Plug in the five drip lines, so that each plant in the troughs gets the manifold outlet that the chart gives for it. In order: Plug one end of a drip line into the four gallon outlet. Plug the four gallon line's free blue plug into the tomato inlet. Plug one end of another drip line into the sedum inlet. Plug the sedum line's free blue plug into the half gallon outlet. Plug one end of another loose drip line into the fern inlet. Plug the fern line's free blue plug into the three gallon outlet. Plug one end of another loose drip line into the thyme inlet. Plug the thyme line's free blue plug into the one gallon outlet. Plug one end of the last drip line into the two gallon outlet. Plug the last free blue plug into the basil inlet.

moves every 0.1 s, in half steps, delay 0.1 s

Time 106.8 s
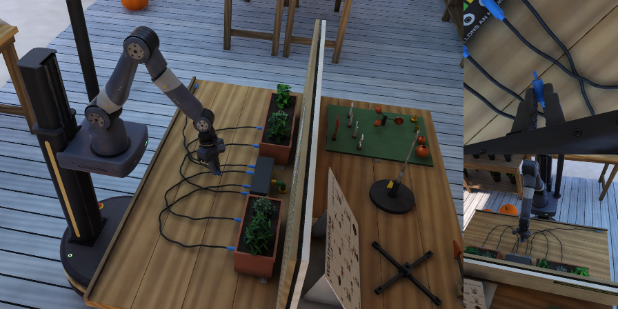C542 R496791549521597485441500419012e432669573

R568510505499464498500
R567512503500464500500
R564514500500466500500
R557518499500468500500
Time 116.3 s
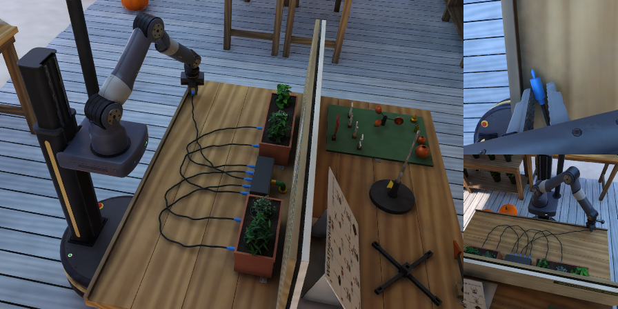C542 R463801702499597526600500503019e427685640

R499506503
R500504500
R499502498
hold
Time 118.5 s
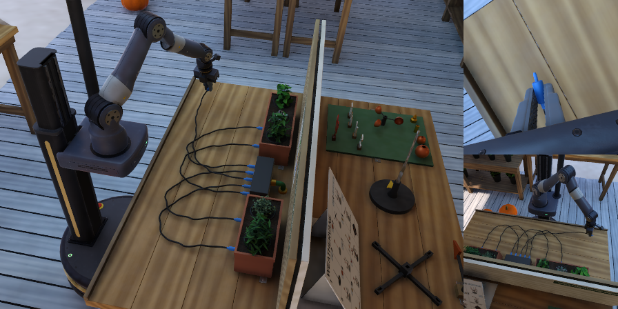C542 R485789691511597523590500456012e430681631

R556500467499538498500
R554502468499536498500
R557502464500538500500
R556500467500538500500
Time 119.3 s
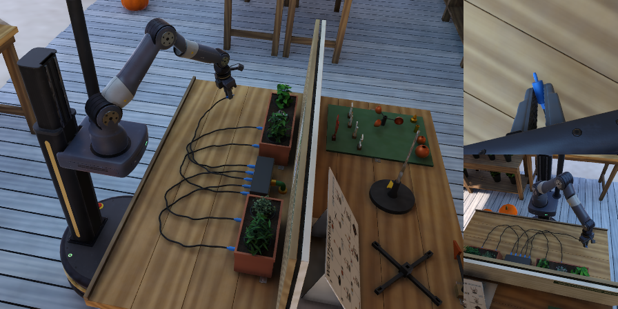C542 R510789677522597513552500414012e440686627

R556502467500538500500
R554504468499538498500
R557506469499538498500
R555508469502536499500
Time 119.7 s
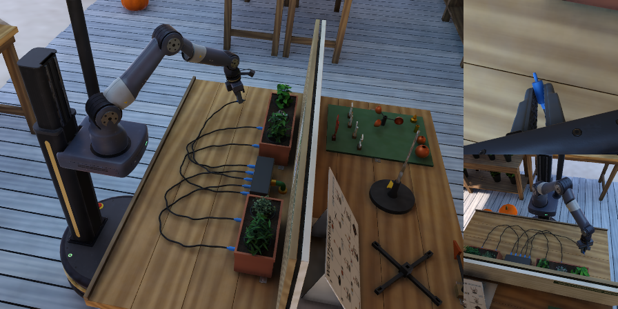C542 R522791670525597506525500403012e446691626

R555510469500538500500
R556510473499538498500
R557514475499538498500
R550514480500534500500
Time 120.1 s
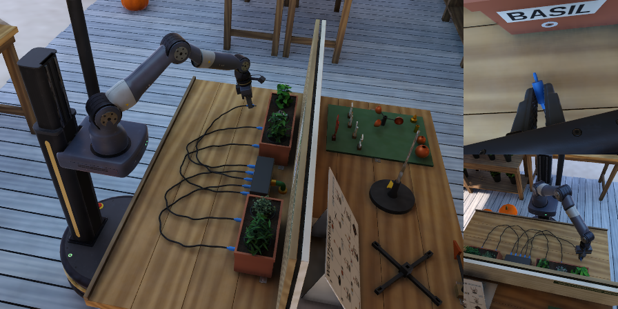C542 R533793665525597500501500400012e453700626

R539514484500528500500
R522508490501516497500
hold
hold
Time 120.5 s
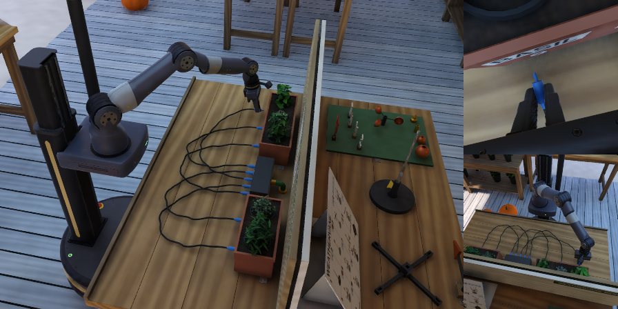C542 R542796661525597495480500402012e458709626

R497496499500500500500
hold
R499498498
R504498492
R509496484
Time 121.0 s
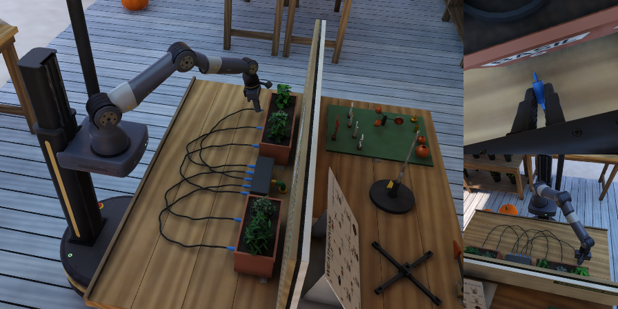C542 R542796661525597495480500402012e458709626

R514496480
R515498482
R515498488
R514498493
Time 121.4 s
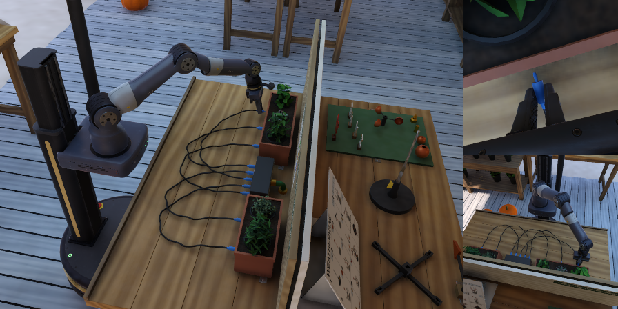C542 R545796658525597495480500402012e460710624

R516498496499500498500
R518498496499500496500
R523496494
R529496492500500494500
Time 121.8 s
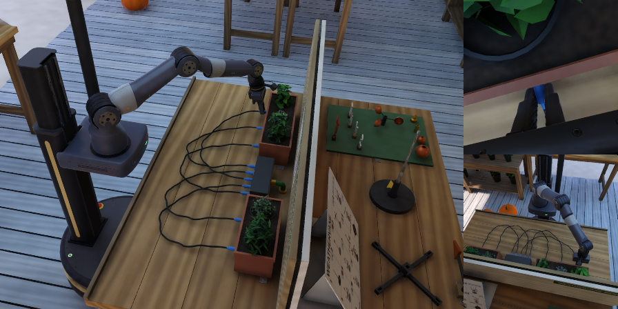C542 R548796657525597494480499402012e461714624

R531496493
R533498492501500491500
R533498492
R531498493500498489500
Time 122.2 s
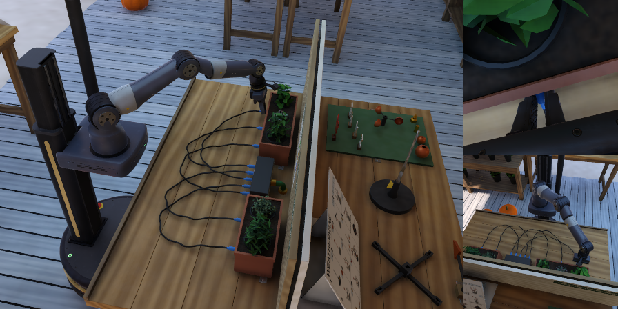C542 R549796657524597494480499402012e462717624

hold
hold
R531496493
R533496492
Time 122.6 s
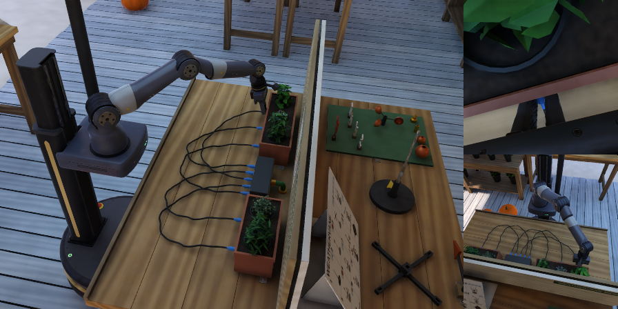C542 R549796657525597494480499402012e462717624

hold
hold
R514498497502500493500
R498498501503500497500
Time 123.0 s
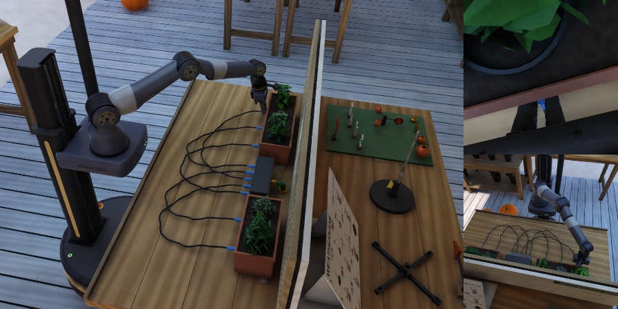C542 R550796657524597494480498402012e463718624

R496498499
hold
hold
R497498499
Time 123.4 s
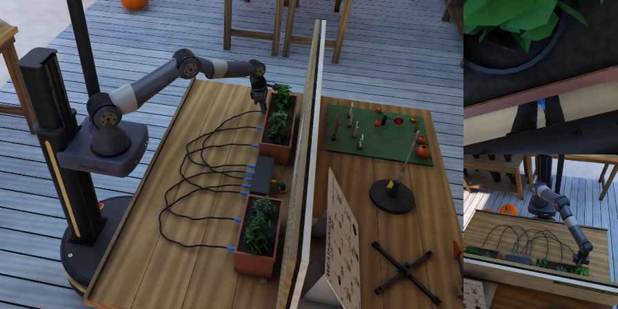C542 R550796657525597495480500402012e462715624

hold
R496498499
R492498503
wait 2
R491498503500500500512
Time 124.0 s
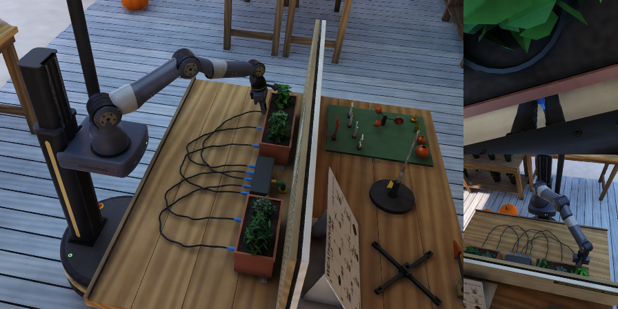C542 R550796657526597495480500402012e462715624

hold
hold
hold
hold
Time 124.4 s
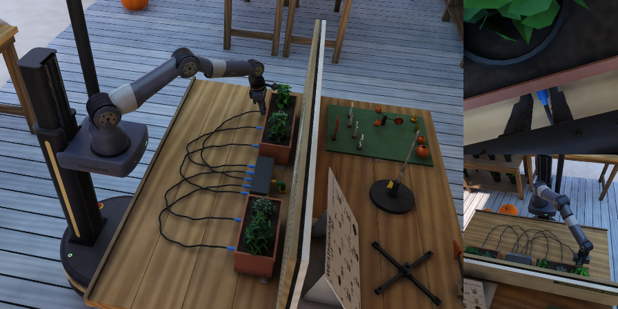C542 R548796658525597495480500402024e461714624

hold
R489488500
R475470503
R458450507
R442440510
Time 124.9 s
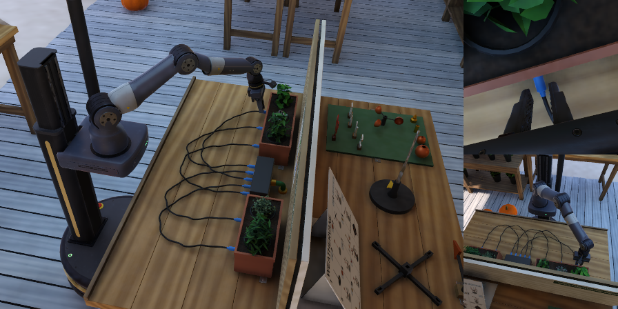C542 R545792658525597495480500402024e460710624

R434438511
R432440512
R428442513
R426444514
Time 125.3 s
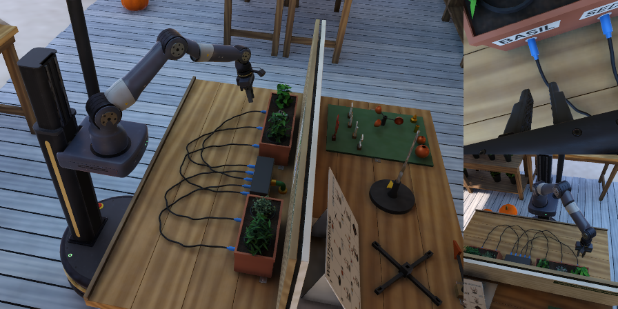C542 R533781661526596495480500402024e450694624

R434450511
R448462508
R465476504
hold
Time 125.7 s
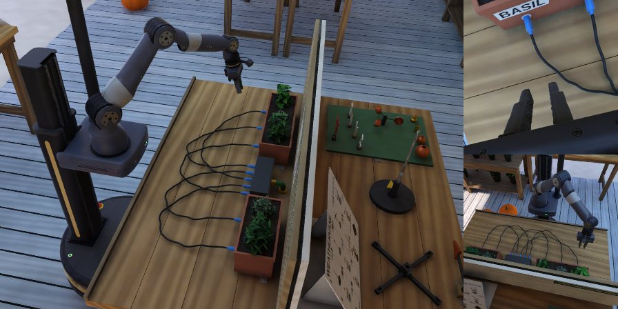C542 R519770663526596495480500402024e440683622

hold
hold
R497498499
hold
hold
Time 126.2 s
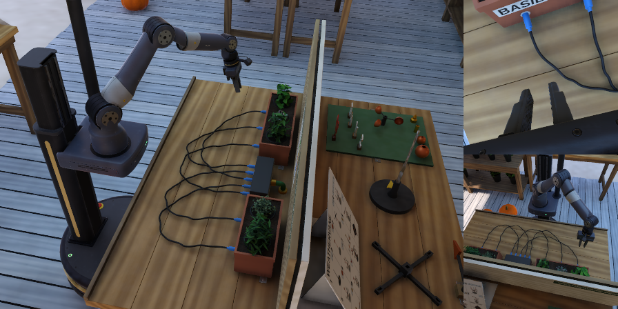C542 R518770664525597495480500402024e438682622

hold
R499498498
hold
hold
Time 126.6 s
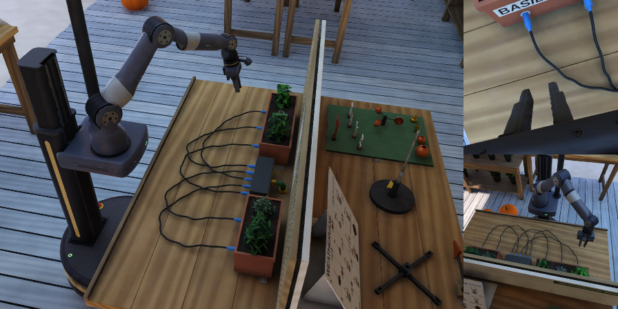C542 R518769664525597495480500402024e438682622

hold
hold
hold
hold
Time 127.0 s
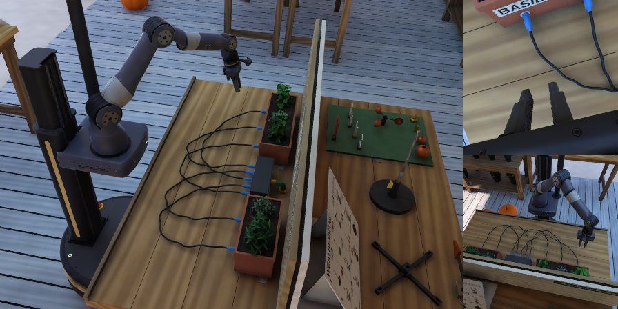C542 R518769664525597495480500402024e438682622

done
